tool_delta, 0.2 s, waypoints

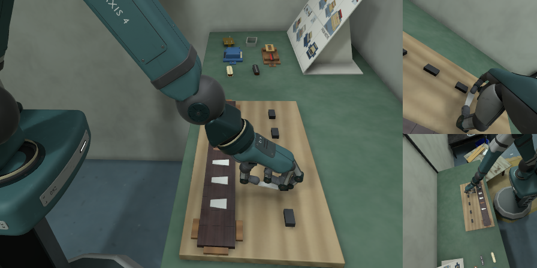R 108 440 431, 3 99 12, 97 0 -24, 20, tips 17 22 107, 17 70 108, 6 44 64. Base. Camera 470, -3 58 81, 100 5 0

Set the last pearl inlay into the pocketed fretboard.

R534466487500499502485t500504498i501495498m500500499 B500500500
